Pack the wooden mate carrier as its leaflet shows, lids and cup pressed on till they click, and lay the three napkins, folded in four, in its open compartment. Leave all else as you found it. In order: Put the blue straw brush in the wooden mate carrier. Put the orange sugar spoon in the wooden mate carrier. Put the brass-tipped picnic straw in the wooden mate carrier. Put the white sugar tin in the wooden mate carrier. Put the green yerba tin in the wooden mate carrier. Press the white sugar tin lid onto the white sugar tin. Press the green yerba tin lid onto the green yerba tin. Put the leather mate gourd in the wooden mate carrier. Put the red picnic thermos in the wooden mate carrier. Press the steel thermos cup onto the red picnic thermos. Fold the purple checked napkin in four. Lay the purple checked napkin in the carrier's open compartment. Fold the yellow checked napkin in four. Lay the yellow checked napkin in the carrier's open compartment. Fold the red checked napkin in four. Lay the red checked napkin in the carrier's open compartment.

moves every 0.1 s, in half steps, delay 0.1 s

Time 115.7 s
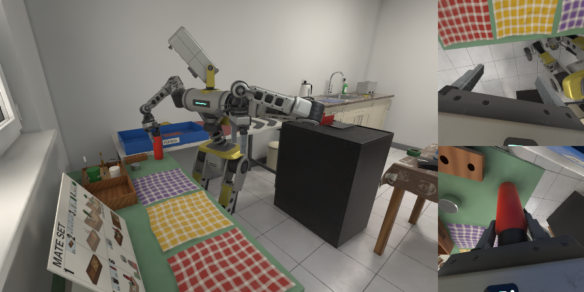C520 R398617584530594484548500588059e427528637 L519576443500600500480501598110e587543448

R496450497
R491448494e514496502
R484450489500502500500e502502500
R468456476500508500500e480506497
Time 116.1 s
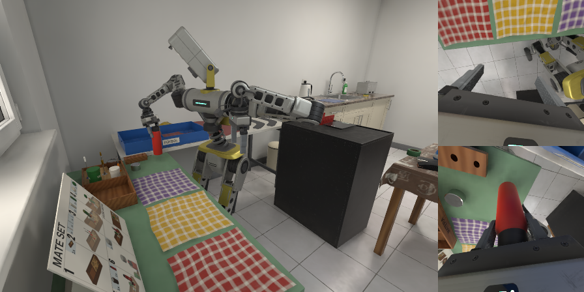C520 R397606583530594484548500588059e430527637 L519576443500600499480501598110e587543448

R451464465500514500500
R438470457500518500500
R433474454500518500500
R431476452500518500500
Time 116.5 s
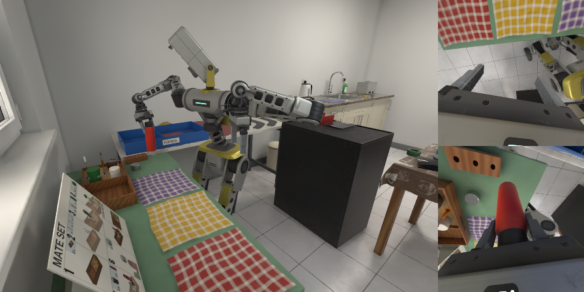C520 R387599577528594481555500583059e422528635 L519576443500600500480501598110e587543448

R430476449500518500500e435520475
R430476449500520500500e438526473
R430476449498520500500e440526469
R430482445498518502500
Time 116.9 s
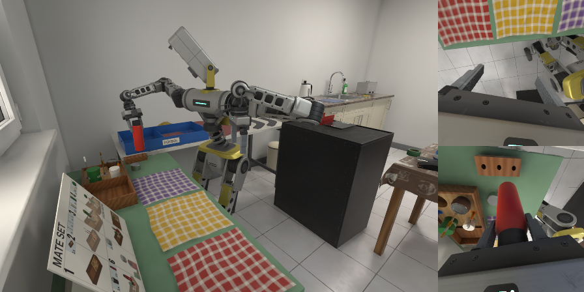C520 R372594566526594478566499575059e408532630 L519576443500600499480501598110e587543448

R433488442500518502500
R435494440500518500500
R437498439500518500500
R438500437500518500500
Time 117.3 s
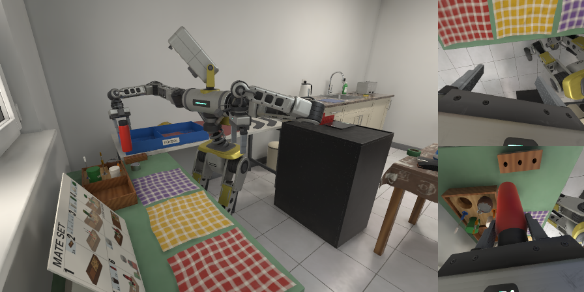C520 R356592552522594474577499564059e391539618 L519576443500600499480501598110e587543448

R438498437500518502500
R438498437500520502500
R438498437500520502500
R442500437500516500500
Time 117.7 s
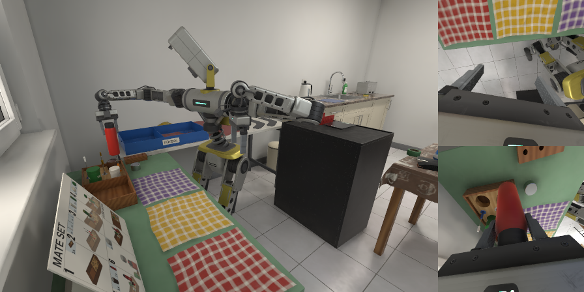C520 R342592539518594471585500552059e381547605 L519576443500600499480501598110e587543448

R450500439500514500500
R460502440e473516434
R467504442e478508437
R473506443
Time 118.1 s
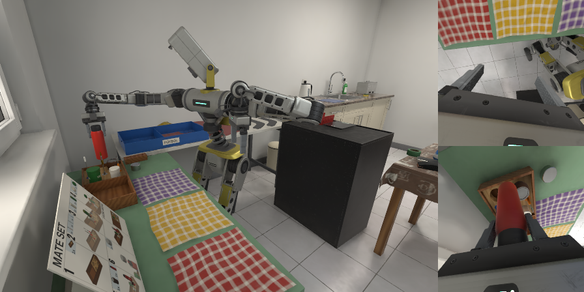C520 R333592527516594470589499545059e375551593 L519576443500600499480501598110e587543448

R477510445
R485522459
R491530472
R494538487
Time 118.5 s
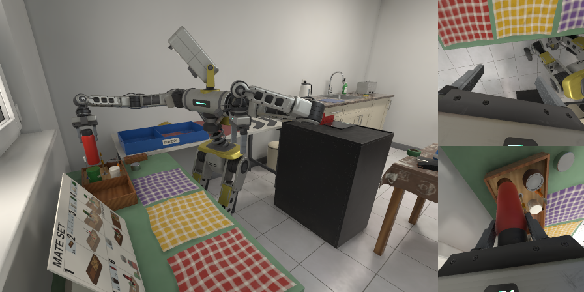C520 R327595516516594470589499545059e372553581 L519576442500600500480500598110e587543448

R497538495
R500534502
R500524500
R500512500
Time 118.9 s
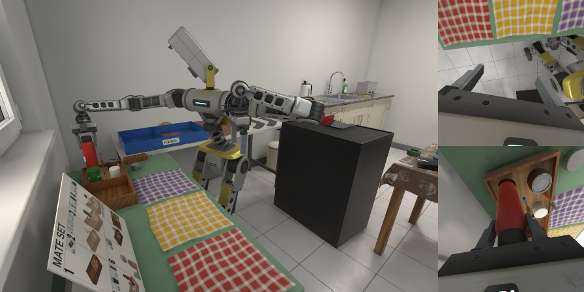C520 R327604514516594470589500545059e372556579 L519576443500600500480500598110e587543448

hold
hold
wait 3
R502496502
hold
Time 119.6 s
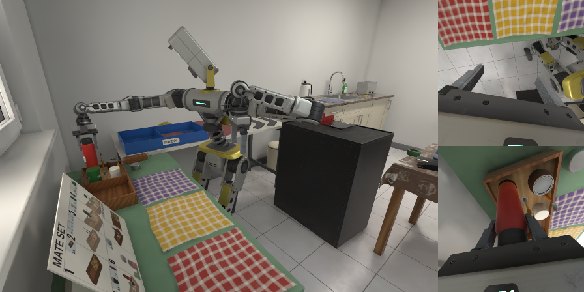C520 R327605514516594470589500545059e372556579 L519576443500600500480500598110e587543448

hold
hold
R500504500
R500510500
R500516500
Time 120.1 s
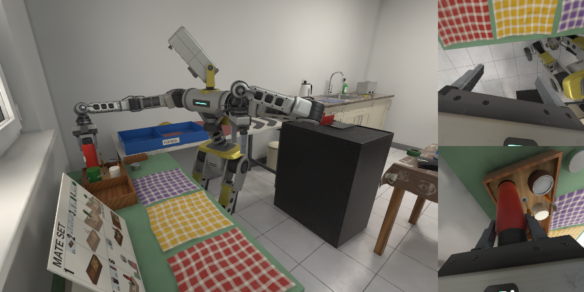C520 R327606514516594470589500545059e372556579 L519576443500600500480500598110e587543448

R500520500
R500522500
R500522500
R500522500
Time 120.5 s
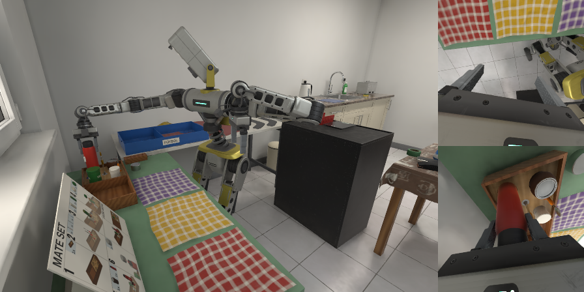C520 R327611514516594470589500545059e372558579 L519576443500600500480500598110e587543448

R500522500
R500520500
R500516500
hold
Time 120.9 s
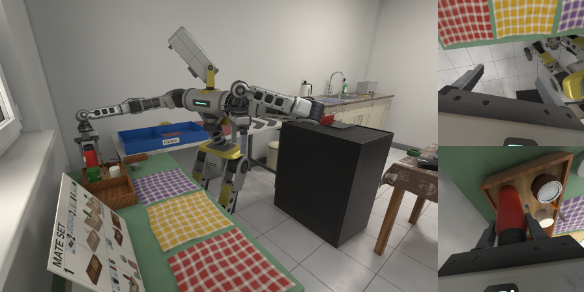C520 R327615514516594470589500545059e372559578 L519576443500600500480500598110e587543448

R502502500
hold
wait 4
R500500502
hold
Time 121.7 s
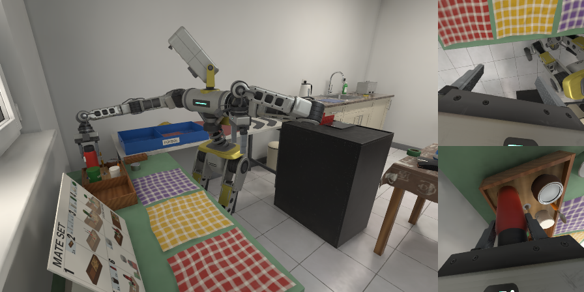C520 R327616514516594470589500545059e372560578 L519576443500600500480500598110e587543448

hold
hold
R500502500500502500521
hold
hold
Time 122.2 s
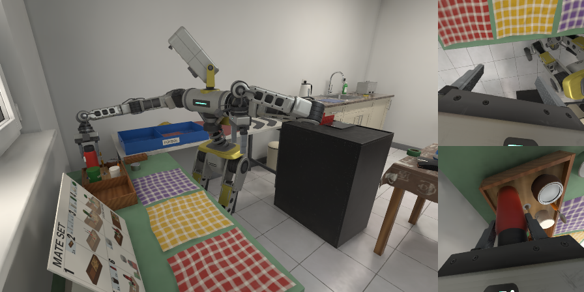C520 R327616514515594469590500544078e372560579 L519576443500600500480500598110e587543448

hold
hold
hold
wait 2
R498490502
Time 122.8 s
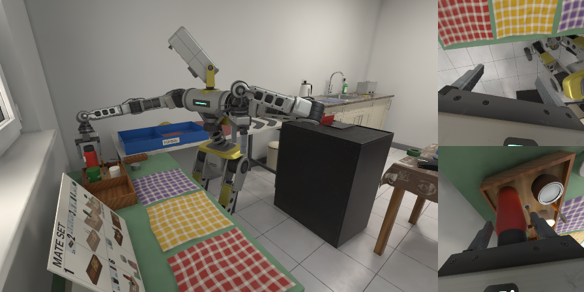C520 R327616514515594469590500544080e372560579 L519576443500600500480500598110e587543448

R497478506
R494462509
R494450509
R492434511
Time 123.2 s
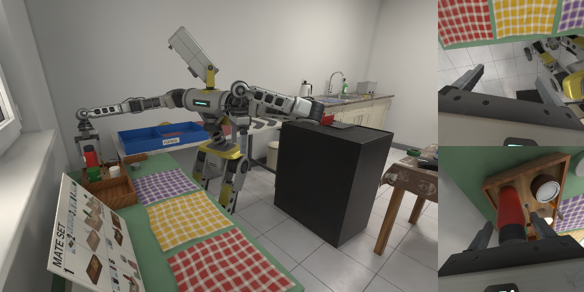C520 R326610515515594469590500544080e372557580 L519576443500600500480501598110e587543448

R493424517
R504426525502498502500
R523438530506496503500
R550470539511496506500
